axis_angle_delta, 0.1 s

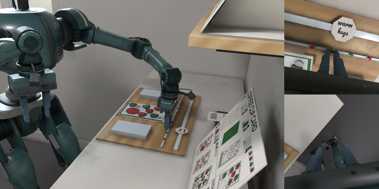R 350 -241 220, -1 0 -100, -34 -94 1, 45. L 533 231 29, 0 -1 -100, 25 -97 1, 11. Base. Camera 952 -687 588, -47 79 -39, 85 52 3

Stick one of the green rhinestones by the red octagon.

right position: 0.0 0.0 0.0
left position: 0.0 0.0 0.4; gripper: 0.8
